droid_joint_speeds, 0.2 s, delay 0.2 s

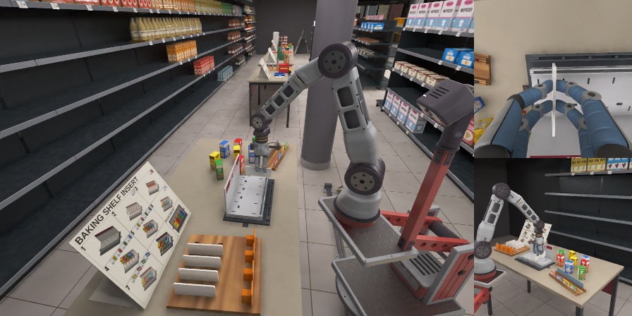R joints 42 17 122 0 42 -112, 620 -293 116, -1 1 -100, 35 94 0, 0, tips 19 -4 146, 18 9 146, -18 7 146, -18 -6 145. Torso joints 368. Base. Camera 880 684 747, -13 -86 -49, -99 16 -4

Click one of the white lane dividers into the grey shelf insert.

[0.07, 0.15, -0.13, 0.00, -0.02, -0.07, 1.00, 0.000, 0.000, 0.000, 0.000, 0.000, 0.000, 0.000, 0.000, 0.000, 0.000, 0.000, 0.000, 0.000, 0.000, 0.000, 0.00]
